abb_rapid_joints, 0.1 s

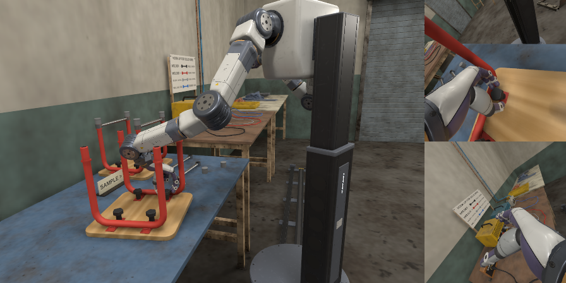R joints 14 23 -10 135 -9 -69 106, 571 -232 1260, 85 46 -25, 50 -86 11, 96, tips 15 -12 123, 21 106 124, 4 106 125, -13 107 122, -28 104 102. L joints -10 40 16 62 73 -93 -131, 267 514 776, 0 0 -100, 8 100 0, 39, tips 16 -19 125, 24 -73 125, 6 -74 125, -10 -40 58, -22 -41 53. Torso joints 850. Base. Camera -559 958 1201, 74 -62 -25, -65 -76 -4
T_ROB_R: MoveAbsJ [13.9,23.2,-9.8,135.4,-9.4,-69.2,106.2], vmax, fine, tool0;
T_ROB_R: g_MoveTo 96.0;
T_ROB_R: Set_thumb [14.9,-12.0,123.1];
T_ROB_R: Set_index [21.1,105.7,124.2];
T_ROB_R: Set_middle [3.9,106.3,125.3];
T_ROB_R: Set_ring [-12.5,106.7,121.6];
T_ROB_R: Set_little [-28.1,104.4,102.2];
T_ROB_L: MoveAbsJ [-9.8,40.1,16.4,61.7,73.3,-93.5,-130.7], vmax, fine, tool0;
T_ROB_L: g_MoveTo 38.6;
T_ROB_L: Set_thumb [15.6,-19.5,124.7];
T_ROB_L: Set_index [24.1,-72.7,125.3];
T_ROB_L: Set_middle [6.1,-73.6,125.4];
T_ROB_L: Set_ring [-9.7,-40.4,58.3];
T_ROB_L: Set_little [-22.0,-41.3,52.7];
Set_torso [850.4];
Set_base [0.0,0.0,0.0];

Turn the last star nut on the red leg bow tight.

T_ROB_R: MoveAbsJ [13.8,23.3,-9.7,135.3,-9.4,-69.0,106.3], vmax, fine, tool0;
T_ROB_L: MoveAbsJ [-16.8,33.0,29.8,68.5,74.5,-84.1,-110.0], vmax, fine, tool0;
T_ROB_L: g_MoveTo 39.3;
T_ROB_L: Set_thumb [15.6,-19.4,124.7];
T_ROB_L: Set_index [24.1,-73.4,125.3];
T_ROB_L: Set_middle [6.1,-74.2,125.4];
T_ROB_L: Set_ring [-9.8,-40.8,62.0];
T_ROB_L: Set_little [-21.5,-39.7,57.2];
Set_torso [851.2];
